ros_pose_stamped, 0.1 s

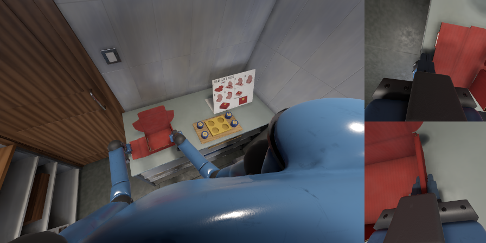R 531 -116 24, 65 3 -76, 4 -100 0, 14. L 510 243 22, 21 1 -98, 4 -100 0, 0. Base. Camera 87 -24 897, 51 -19 -84, -35 -94 0
right_pose: {position: {x: 0.5308, y: -0.1165, z: 0.0238}, orientation: {x: -0.938, y: -0.019, z: -0.345, w: 0.008}}
right_gripper: {position: 0.0137}
left_pose: {position: {x: 0.5099, y: 0.2434, z: 0.0217}, orientation: {x: -0.994, y: -0.018, z: -0.107, w: 0.004}}
left_gripper: {position: 0.0000}
base: {forward: 0.0000, left: 0.0000, turn_left: 0.000}

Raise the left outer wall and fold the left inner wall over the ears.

right_pose: {position: {x: 0.5336, y: -0.1199, z: 0.0036}, orientation: {x: -0.933, y: -0.018, z: -0.359, w: 0.007}}
right_gripper: {position: 0.0098}
left_pose: {position: {x: 0.5146, y: 0.2332, z: 0.0145}, orientation: {x: -0.994, y: -0.018, z: -0.105, w: 0.000}}
left_gripper: {position: 0.0050}
base: {forward: 0.0001, left: 0.0000, turn_left: 0.000}
